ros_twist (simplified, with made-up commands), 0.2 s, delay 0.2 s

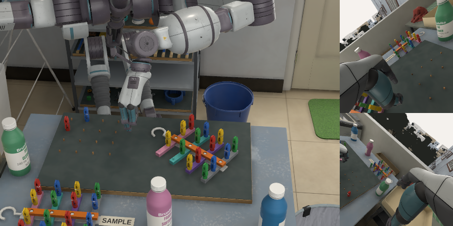R 550 -479 363, 0 0 -100, 100 0 0, 119, tips 21 -14 152, 30 130 154, 6 130 155. L 731 -79 110, 2 0 -100, -90 43 -1, 17, tips 21 -32 153, 23 -84 155, 9 -54 92. Camera 2087 -288 1240, -76 19 -63, 25 97 -1

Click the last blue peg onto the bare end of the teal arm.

right_twist: {linear: {x: -0.001, y: 0.000, z: 0.000}, angular: {x: 0.00, y: 0.00, z: 0.00}}
right_gripper: {position: 0.119}
right_thumb: {thumb_x: 0.000, thumb_y: 0.000, thumb_z: 0.000}
right_index: {index_x: 0.000, index_y: 0.000, index_z: 0.000}
right_middle: {middle_x: 0.000, middle_y: 0.000, middle_z: 0.000}
left_twist: {linear: {x: -0.208, y: -0.175, z: -0.010}, angular: {x: 0.00, y: 0.02, z: 0.33}}
left_gripper: {position: 0.017}
left_thumb: {thumb_x: 0.000, thumb_y: 0.000, thumb_z: 0.000}
left_index: {index_x: 0.000, index_y: 0.000, index_z: 0.000}
left_middle: {middle_x: 0.000, middle_y: 0.000, middle_z: 0.000}
